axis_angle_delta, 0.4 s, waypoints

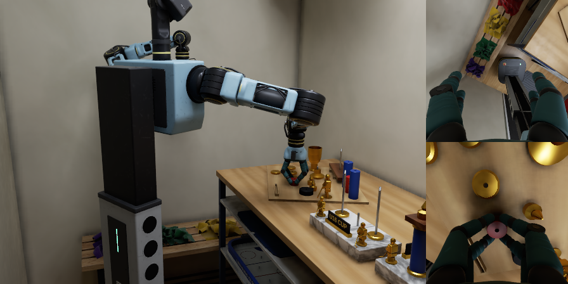R 444 -292 32, 0 0 -100, 37 -93 0, 6, tips 19 -11 129, 19 12 130, -19 11 129, -19 -11 130. L 369 242 342, 0 0 -100, 0 -100 0, 112, tips 19 66 131, 19 -66 131, -19 -66 131, -19 66 131. Base. Camera -836 -1069 534, 71 67 -23, 68 -73 -1

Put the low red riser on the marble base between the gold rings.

right position: 0.0 0.0 4.0; gripper: 0.0; thumb: 0.0 1.0 -0.4; index: 0.0 -1.7 -0.8; middle: 0.0 -1.7 -0.8; ring: 0.0 1.8 -0.9
left position: 0.1 -0.1 0.0
base: 0.0 0.0 0.0
